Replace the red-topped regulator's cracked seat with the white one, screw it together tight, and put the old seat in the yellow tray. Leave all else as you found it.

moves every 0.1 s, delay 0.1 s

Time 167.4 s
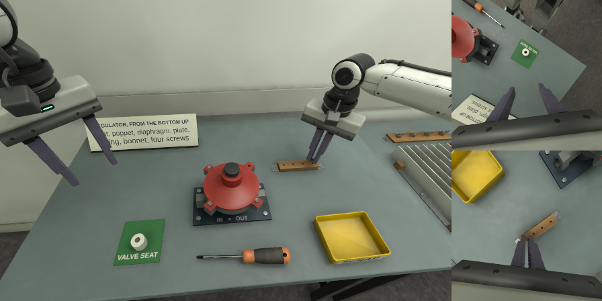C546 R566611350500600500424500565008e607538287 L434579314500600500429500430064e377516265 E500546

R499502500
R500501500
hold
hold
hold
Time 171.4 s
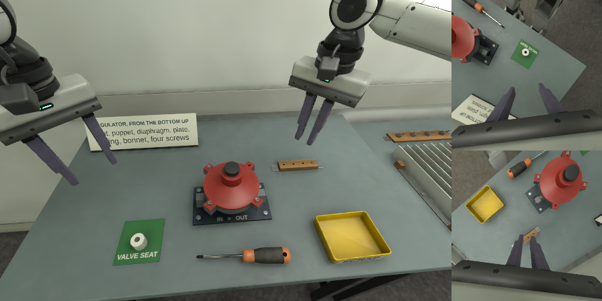C545 R546579338500600501424499565019e604524289 L434578314500600500429500430064e377516266 E500546

R446494466e475491513
R446497467e472490513
R445500467
R445501466
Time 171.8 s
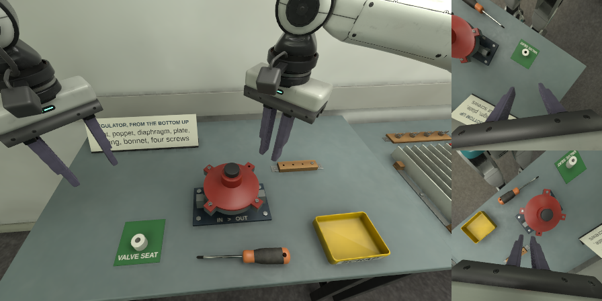C545 R519578321500600500424500565019e589520296 L434579314500600500429500430064e377516266 E500546

R446501467
R448502468
R457511474
R470521482
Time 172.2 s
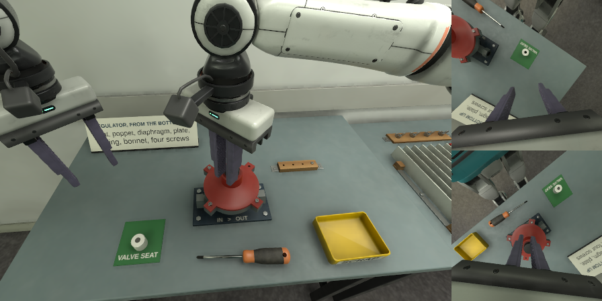C545 R497580307500600500424500565019e571520301 L434579314500600500429500430064e377516266 E500546

R485532491
R495537497e496516503
R499529499e501510501
R500516500e500508501
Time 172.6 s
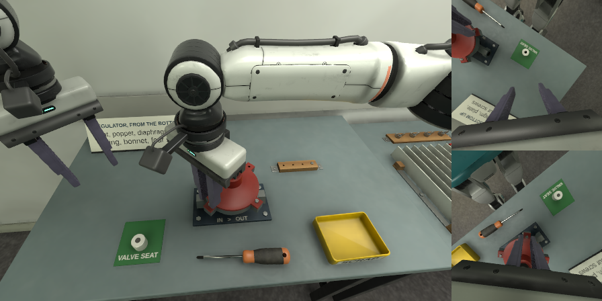C546 R493593305500600500424500565019e567525302 L434579314500600500429500430064e377516265 E500546

R500507500e501506501
R500503501500500500481e501501500
R501503500500500500500
hold
